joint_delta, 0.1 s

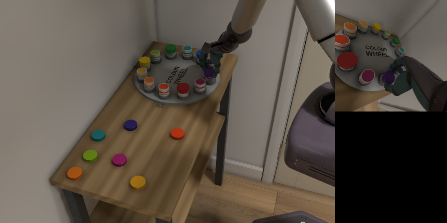R joints 15 46 -10 111 -19 -14 25, 528 -194 58, 0 0 -100, 91 -42 0, 35, tips 15 22 124, 24 72 125, 6 71 125, -10 43 56, -22 41 51. Torso joints 703. Base. Camera 11 785 848, 44 -60 -66, -83 -56 -4

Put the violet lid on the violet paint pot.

R499501499500501499500499t499499500i500501500m500501500r500499500l500500500 B500500500
